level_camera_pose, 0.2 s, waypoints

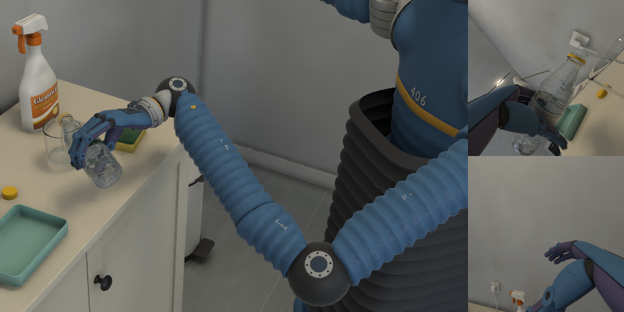R -100 458 1531, -61 49 -62, -79 -38 48, 116, tips 15 -27 139, 23 111 142, 6 111 142, -11 111 137. L -218 861 1119, -42 69 -58, 58 70 41, 50, tips 15 -7 146, 22 -72 142, 6 -73 143, -11 -82 138. Camera 953, 5 59 81, 100 -8 0
R475615633439549438421462548116t500500500i500500500m500500500r500500500 L446715530458569442558570541050t500500500i500500500m500500500r500500500

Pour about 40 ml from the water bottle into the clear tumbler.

R475614633439549438421462548116 L446715530458569442558570541036t501477501i499521495m500510496r500506499
